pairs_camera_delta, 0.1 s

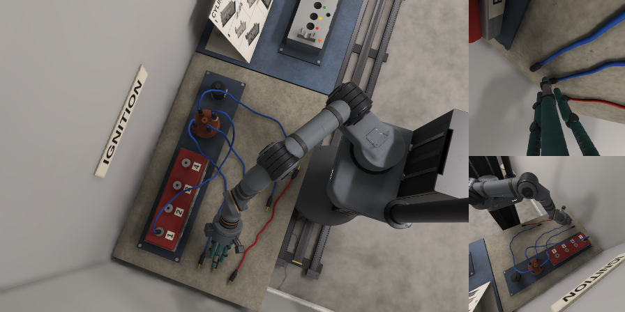R -66 371 1350, -24 78 58, 24 -53 81, 30. Base. Camera 2286, -2 -18 -98

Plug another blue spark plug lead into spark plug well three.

position x=+2 y=+0 z=+0 rotation rx=+0.0 ry=+0.0 rz=+0.0 | base forward=+0 left=+0 turn_left=+0.0
